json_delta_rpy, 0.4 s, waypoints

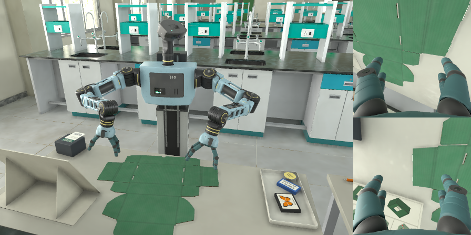R 498 -248 128, 0 -21 -98, -3 98 -21, 112, tips 19 -66 131, 19 66 131, -19 66 131, -19 -66 131. L 539 221 120, 24 -29 -93, -5 95 -31, 112, tips 19 66 131, 19 -66 131, -19 -66 131, -19 66 131. Base. Camera 1546 243 771, -91 -12 -40, -13 99 -1

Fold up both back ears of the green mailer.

{"right": {"position": {"x": 0.0, "y": 0.1, "z": 0.0}, "thumb": {"thumb_x": 0.0, "thumb_y": 0.2, "thumb_z": 0.1}, "index": {"index_x": 0.0, "index_y": -0.2, "index_z": 0.1}, "middle": {"middle_x": 0.0, "middle_y": -0.2, "middle_z": 0.1}, "ring": {"ring_x": 0.0, "ring_y": 0.2, "ring_z": 0.1}}, "left": {"position": {"x": -35.0, "y": 71.7, "z": 28.3}, "rotation": {"roll": 29.7, "pitch": 14.3, "yaw": 1.8}, "index": {"index_x": 0.0, "index_y": -0.1, "index_z": -0.1}, "middle": {"middle_x": 0.0, "middle_y": -0.1, "middle_z": -0.1}}, "base": {"forward": -0.1, "left": 0.0, "turn_left": 0.0}}
